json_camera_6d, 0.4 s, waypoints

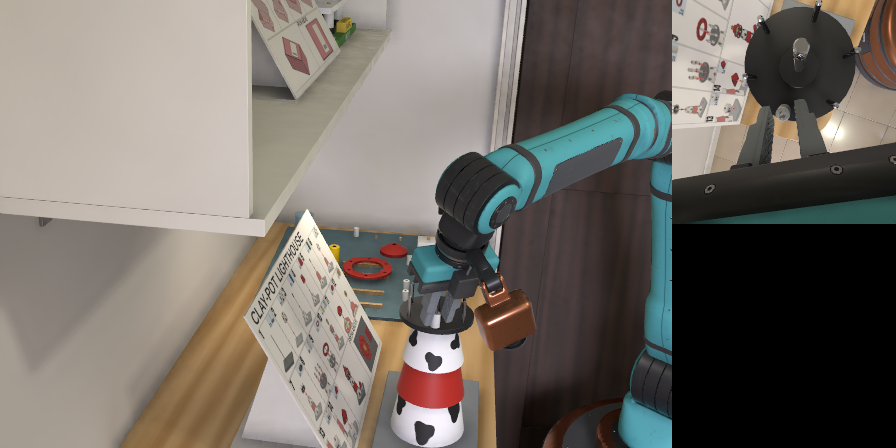R 146 129 1183, -15 75 64, 94 -11 34, 23. Camera 1557, 3 -93 -37
{"arm": {"position": [0.146, 0.129, 1.183], "rotation": [-0.320, -0.652, 0.688, 0.936, -0.106, 0.336], "gripper": 0.023}}

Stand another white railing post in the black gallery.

{"arm": {"position": [0.149, 0.070, 1.169], "rotation": [-0.320, -0.652, 0.688, 0.936, -0.105, 0.336], "gripper": 0.023}}
